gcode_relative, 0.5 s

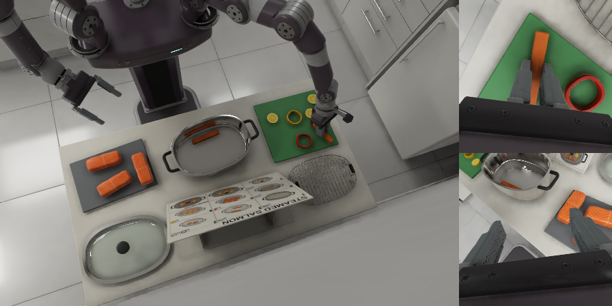R 288 -191 221, 54 59 -60, 71 -70 -5, 94. L 531 522 27, 32 13 -94, 37 -93 0, 17. Base. Camera 818 -42 1128, -28 16 -95, 35 94 6

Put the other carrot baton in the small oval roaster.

T1 G91 G1 X-0.3 Y0.0 Z0.1
T2 G91 G1 X-0.4 Y-21.3 Z69.1 A-0.1 B0.0 C-13.2 S14.0
